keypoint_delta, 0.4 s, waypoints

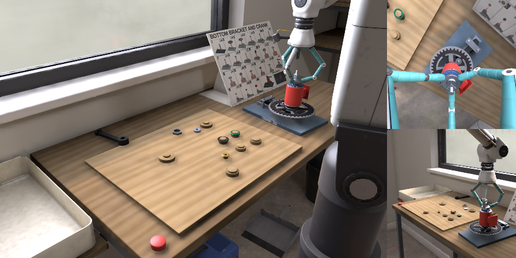R 353 408 1103, 0 100 0, 64 0 77, 33, tips 0 -22 167, 19 11 166, -21 12 167. Base. Camera 532, 0 46 89, 100 0 0

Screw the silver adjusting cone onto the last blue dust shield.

R500504499502500523499500479t500510496i485495492m517490491 B500500500
